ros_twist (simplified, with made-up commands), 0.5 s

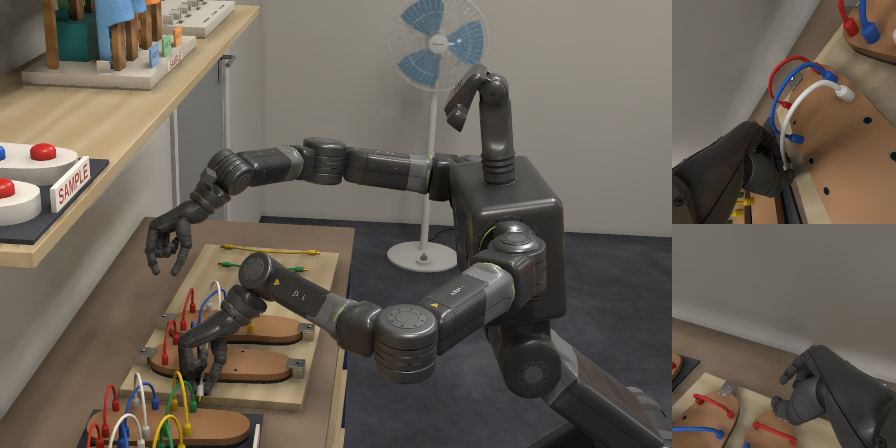R 688 66 151, 7 46 -88, 99 -15 0, 10, tips 15 29 124, 15 65 125, 6 44 75, -10 40 66, -22 39 59. L 607 298 34, 4 34 -94, -100 6 -2, 0, tips 14 -35 124, 16 -56 125, 6 -44 67, -10 -40 59, -21 -40 54. Base. Camera 469 1746 911, -6 -93 -37, -100 5 3

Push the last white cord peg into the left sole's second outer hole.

right_twist: {linear: {x: 0.000, y: 0.000, z: 0.000}, angular: {x: 0.00, y: 0.00, z: 0.00}}
right_gripper: {position: 0.010}
right_thumb: {thumb_x: 0.000, thumb_y: 0.000, thumb_z: 0.000}
right_index: {index_x: 0.000, index_y: 0.000, index_z: 0.000}
right_middle: {middle_x: 0.000, middle_y: 0.000, middle_z: 0.000}
right_ring: {ring_x: 0.000, ring_y: 0.000, ring_z: 0.000}
right_little: {little_x: 0.000, little_y: 0.000, little_z: 0.000}
left_twist: {linear: {x: 0.013, y: -0.018, z: 0.089}, angular: {x: -0.37, y: 0.02, z: 0.02}}
left_gripper: {position: 0.000}
left_thumb: {thumb_x: 0.001, thumb_y: 0.001, thumb_z: 0.002}
left_index: {index_x: 0.000, index_y: 0.000, index_z: 0.000}
left_middle: {middle_x: 0.000, middle_y: -0.001, middle_z: -0.006}
left_ring: {ring_x: -0.002, ring_y: -0.003, ring_z: -0.005}
left_little: {little_x: -0.001, little_y: -0.003, little_z: -0.004}
cmd_vel: {linear: {x: 0.000, y: 0.000}, angular: {z: 0.000}}
